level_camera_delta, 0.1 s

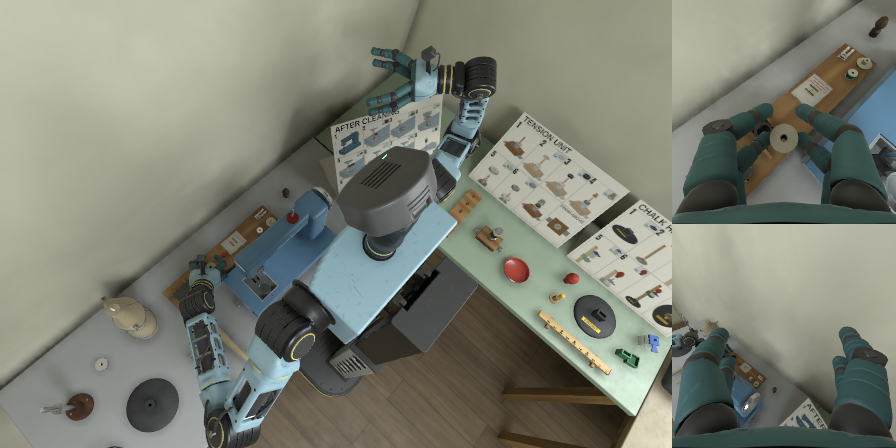R 167 676 629, -95 28 12, 9 -10 99, 112, tips 19 -66 131, 19 66 131, -19 66 131, -19 -66 131. L -246 1195 351, -6 70 71, 100 0 8, 22, tips 19 19 131, 19 -19 131, -19 -21 132, -19 21 132. Base. Camera 1290, 11 92 38, 99 -12 0

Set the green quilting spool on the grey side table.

R500500499500500500500 L510508441500509500501t500500500i500500500m500508497r500491497
